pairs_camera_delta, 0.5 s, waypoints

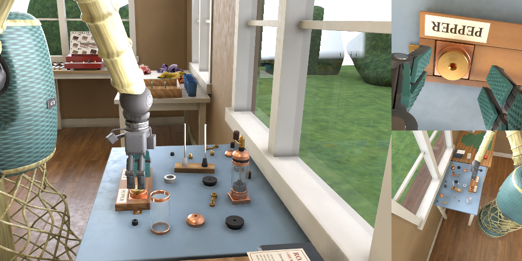R -163 136 1019, -1 95 30, 6 -30 95, 69. Base. Camera 1310, 1 -95 -30

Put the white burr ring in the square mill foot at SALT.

position x=+76 y=-35 z=+121 rotation rx=-0.1 ry=+0.3 rz=+0.1 grip=-10 | base forward=+0 left=+0 turn_left=+0.0
